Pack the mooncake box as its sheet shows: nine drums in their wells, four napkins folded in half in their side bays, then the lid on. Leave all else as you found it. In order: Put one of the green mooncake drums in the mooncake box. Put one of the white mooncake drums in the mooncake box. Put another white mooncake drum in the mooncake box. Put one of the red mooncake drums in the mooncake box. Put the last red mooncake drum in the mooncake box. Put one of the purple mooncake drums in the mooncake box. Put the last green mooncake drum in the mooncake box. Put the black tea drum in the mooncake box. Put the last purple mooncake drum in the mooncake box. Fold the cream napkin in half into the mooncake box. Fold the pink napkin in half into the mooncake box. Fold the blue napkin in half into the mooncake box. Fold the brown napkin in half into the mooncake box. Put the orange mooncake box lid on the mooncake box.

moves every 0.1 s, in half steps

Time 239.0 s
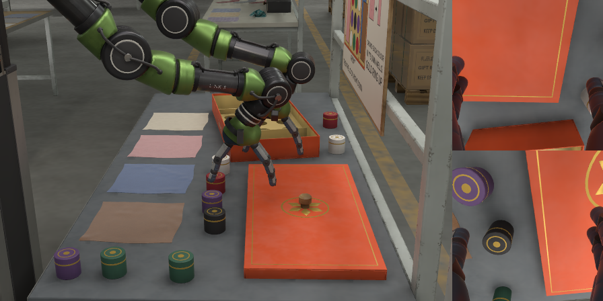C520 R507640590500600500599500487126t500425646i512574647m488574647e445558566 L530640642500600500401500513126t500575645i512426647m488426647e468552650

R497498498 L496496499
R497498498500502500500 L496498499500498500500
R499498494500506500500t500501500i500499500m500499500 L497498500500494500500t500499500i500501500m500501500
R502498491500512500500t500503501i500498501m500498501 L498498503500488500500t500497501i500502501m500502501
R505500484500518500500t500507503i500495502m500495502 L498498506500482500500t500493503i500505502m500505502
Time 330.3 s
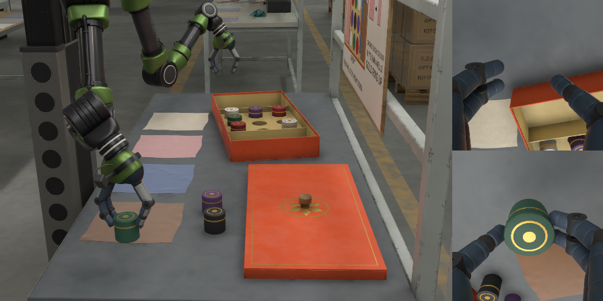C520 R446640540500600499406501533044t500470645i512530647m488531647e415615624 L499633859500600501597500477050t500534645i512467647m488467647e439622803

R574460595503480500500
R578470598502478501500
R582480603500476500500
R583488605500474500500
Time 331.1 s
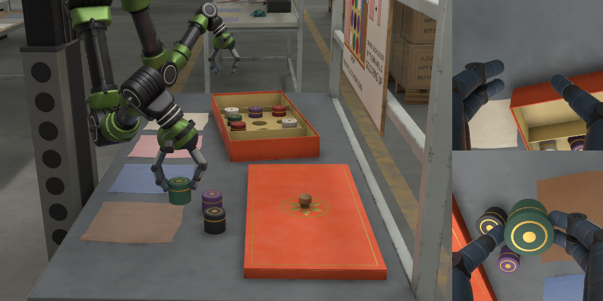C520 R473635572500600499400500507044t500470645i512530647m488531647e421621640 L499633859500600501597500477050t500534645i512467647m488467647e439622803

R583496605503472500500
R582496606503472500500
R579496607501472498500
R575496609501474498500
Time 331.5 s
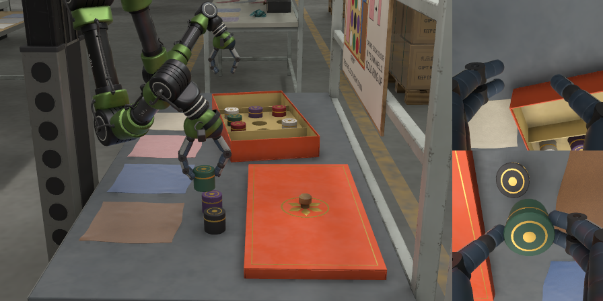C520 R486634590500600500400500491044t500470645i512530647m488531647e424623646 L499633859500600501597500477050t500534645i512467647m488467647e439622803

R570496612501474498500
R565496616501474498500
R558498621501474498500
R553498621501474498500
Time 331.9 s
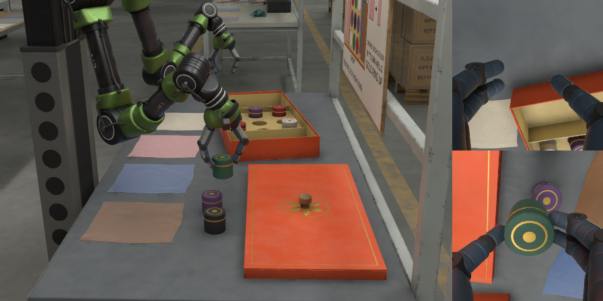C520 R497634608500600500403500477044t500470645i512530647m488531647e425624652 L499633859500600501597500477050t500534645i512467647m488467647e439622803

R549498623500472500500
R548498625500472500500
R546498627501474498500
R546498627501474498500
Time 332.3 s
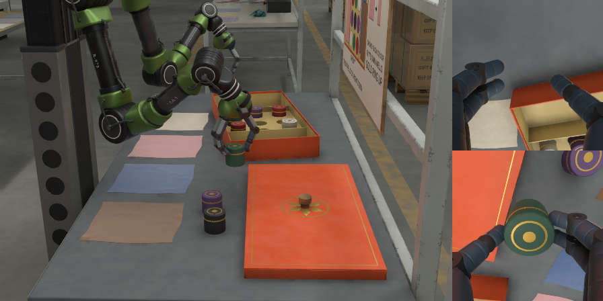C520 R505634628500600499407500463044t500470645i512530647m488531647e426625658 L499633859500600501597500477050t500534645i512467647m488467647e439622803

R546500627503474500500
R546500627503474500500
R546498624503474500500
R546498624501474498500
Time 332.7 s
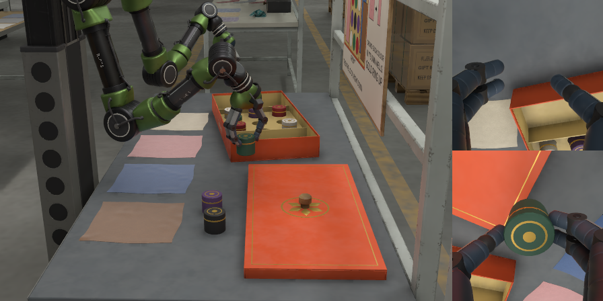C520 R513634649500600500414500450044t500470645i512530647m488531647e428625662 L499633859500600501597500477050t500534645i512467647m488467647e439622803

R548498625501474498500
R548498625501472498500
R548498625501472498500
R546498624501474498500
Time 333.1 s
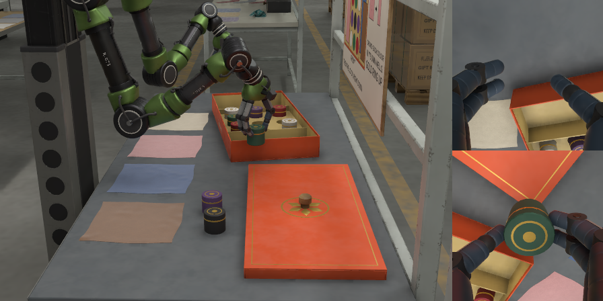C520 R521634669500600499422500437044t500470645i512530647m488531647e433623666 L499633859500600501597500477050t500534645i512467647m488467647e439622803

R545498625503474500500
R544498627503476500500
R544498627501476498500
R541500627501478498500
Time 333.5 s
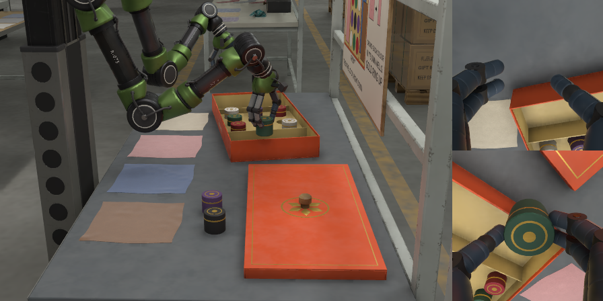C520 R529634690500600500432500427044t500470645i512530647m488531647e441621671 L499633859500600501597500477050t500534645i512467647m488467647e439622803

R538500628501480498500
R536500626501482498500
R535500628501482498500
R535500628501482498500
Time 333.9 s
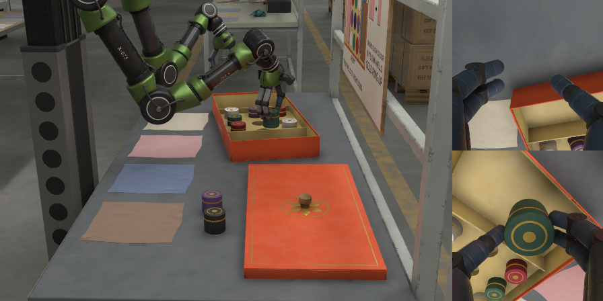C520 R535635711500600500440500420044t500470645i512530647m488531647e448617678 L499633859500600501597500477050t500534645i512467647m488467647e439622803

R535500628500482500500
R535500628500482500500
R535500628503482500500
R535500628503482500500
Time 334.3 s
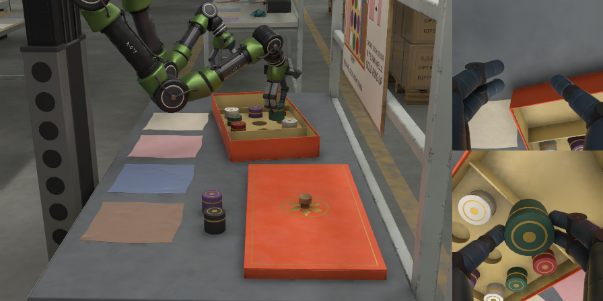C520 R541635731500600500448500415044t500470645i512530647m488531647e456612687 L499633859500600501597500477050t500534645i512467647m488467647e439622803

R535500628501482498500
R535500628501482498500
R533502624501484498500
R531504617501484498500
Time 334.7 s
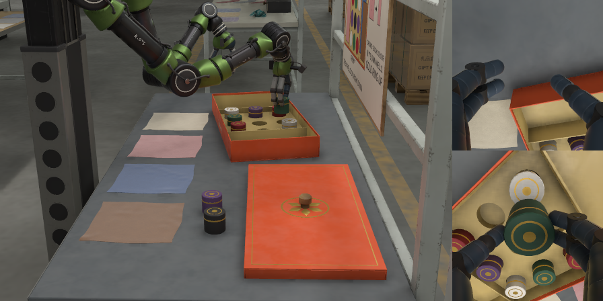C520 R547636752500600499456499410044t500470645i512530647m488531647e464603697 L499633859500600501597500477050t500534645i512467647m488467647e439622803

R526510601501488498500
R522516583502490497500
R515520559
R508522539501496498500
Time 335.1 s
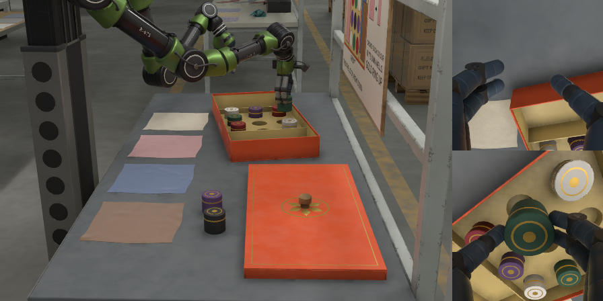C520 R551639765500600500461500408044t500470645i512530647m488531647e469594705 L499633859500600501597500477050t500534645i512467647m488467647e439622803

R503520522
R501514511501498498500
R499508504
hold
